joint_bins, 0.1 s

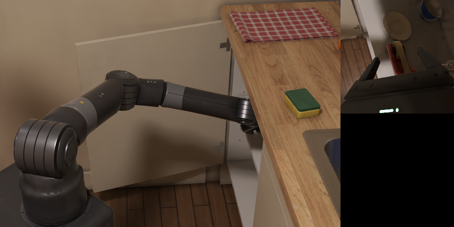R joints -27 103 -78 73 -34 -52 60, 878 -101 112, 73 5 -68, 53 -67 52, 105. Camera -480 -830 1260, 61 53 -59, 65 -76 -1

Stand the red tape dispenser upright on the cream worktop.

139 131 120 111 123 121 145 244
